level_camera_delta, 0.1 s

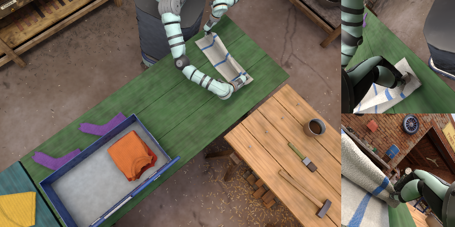R 466 1413 678, 48 79 38, 70 -61 37, 2, tips 14 28 105, 19 43 106, 4 43 106. L 265 1388 994, 24 95 19, 69 -30 65, 0, tips 11 -31 105, 14 -44 105, 3 -43 105. Base. Camera 1470, 2 95 31, 100 -2 0

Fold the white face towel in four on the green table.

R498507497500500500498t501525489i497483493m500491495 L493513497500500500500t504476489i503515493m501508496 B500500500
